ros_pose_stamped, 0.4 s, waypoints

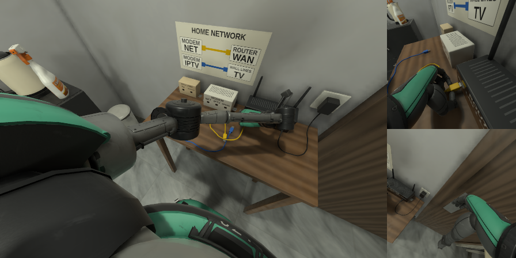R 458 -382 517, 0 1 -100, 100 0 0, 96, tips 15 -12 123, 21 106 124, 4 106 125, -13 107 122, -28 104 102. L 588 25 27, 45 -1 -89, -2 -100 0, 8, tips 16 -30 107, 18 -62 109, 6 -45 63, -10 -43 56, -22 -42 51. Base. Head 29 48. Camera 108 37 520, 51 32 -80, 48 -88 -5
right_pose: {position: {x: 0.4582, y: -0.3817, z: 0.5173}, orientation: {x: -0.706, y: -0.708, z: -0.002, w: 0.002}}
right_gripper: {position: 0.0960}
right_thumb: {thumb_x: 0.0149, thumb_y: -0.0120, thumb_z: 0.1231}
right_index: {index_x: 0.0211, index_y: 0.1056, index_z: 0.1242}
right_middle: {middle_x: 0.0039, middle_y: 0.1063, middle_z: 0.1253}
right_ring: {ring_x: -0.0125, ring_y: 0.1067, ring_z: 0.1216}
right_little: {little_x: -0.0282, little_y: 0.1044, little_z: 0.1022}
left_pose: {position: {x: 0.5882, y: 0.0249, z: 0.0270}, orientation: {x: 0.972, y: -0.010, z: 0.234, w: 0.002}}
left_gripper: {position: 0.0085}
left_thumb: {thumb_x: 0.0162, thumb_y: -0.0302, thumb_z: 0.1067}
left_index: {index_x: 0.0180, index_y: -0.0619, index_z: 0.1092}
left_middle: {middle_x: 0.0062, middle_y: -0.0454, middle_z: 0.0628}
left_ring: {ring_x: -0.0101, ring_y: -0.0432, ring_z: 0.0560}
left_little: {little_x: -0.0218, little_y: -0.0422, little_z: 0.0510}
base: {forward: 0.0000, left: 0.0000, turn_left: 0.000}
head: {pan: 0.501, tilt: 0.846}

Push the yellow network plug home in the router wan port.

right_pose: {position: {x: 0.4576, y: -0.3814, z: 0.5176}, orientation: {x: -0.707, y: -0.707, z: 0.000, w: 0.000}}
left_pose: {position: {x: 0.5735, y: 0.0242, z: 0.0262}, orientation: {x: 0.973, y: -0.004, z: 0.232, w: 0.001}}
left_gripper: {position: 0.0095}
left_thumb: {thumb_x: 0.0172, thumb_y: -0.0300, thumb_z: 0.1067}
left_index: {index_x: 0.0180, index_y: -0.0650, index_z: 0.1083}
left_middle: {middle_x: 0.0062, middle_y: -0.0439, middle_z: 0.0683}
left_ring: {ring_x: -0.0101, ring_y: -0.0417, ring_z: 0.0590}
left_little: {little_x: -0.0213, little_y: -0.0407, little_z: 0.0535}
base: {forward: 0.0000, left: -0.0003, turn_left: 0.000}
